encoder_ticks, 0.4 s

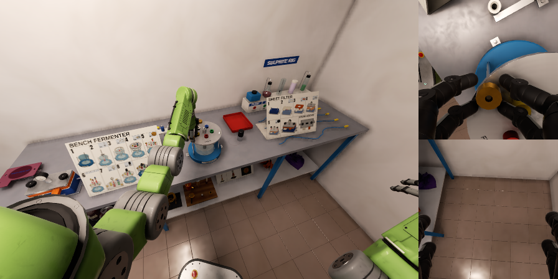R joints 49 -3 74 67 130 129 -132, 425 -612 1119, 33 -47 -82, -82 -57 0, 126, tips 18 -74 147, 18 74 147, -18 74 147, -18 -74 147. L joints 4 45 30 36 124 143 -59, 671 239 1010, 0 0 -100, 100 2 0, 23, tips 18 19 147, 18 -20 147, -18 -19 147, -18 19 146. Torso joints 729. Base. Camera 114 16 1579, 69 15 -70, 21 -98 0
2604,2008,2892,2807,3532,3511,550,126,18,-74,147,18,74,147,-18,74,147,-18,-74,147,2095,2561,2390,2453,3454,3678,1372,23,18,19,147,18,-20,147,-18,-19,147,-18,19,146,729,0,0,2048

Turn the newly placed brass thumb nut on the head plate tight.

2604,2009,2893,2807,3531,3511,550,126,18,-74,147,18,74,147,-18,74,147,-18,-74,147,2094,2594,2284,2554,3399,3745,1943,23,18,20,147,18,-19,146,-18,-20,146,-18,20,146,729,0,0,2048
